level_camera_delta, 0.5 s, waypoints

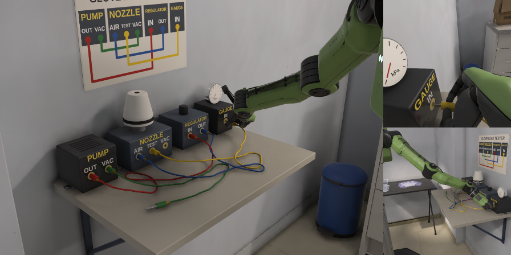R 141 534 1355, -46 76 45, 73 3 69, 3, tips 16 34 106, 18 58 108, 7 45 63, -10 43 56. Base. Camera 570, 0 37 93, 100 1 0

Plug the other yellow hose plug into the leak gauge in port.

R492498504502505524497t504523485i505480485m500500500r500499501 B500500501
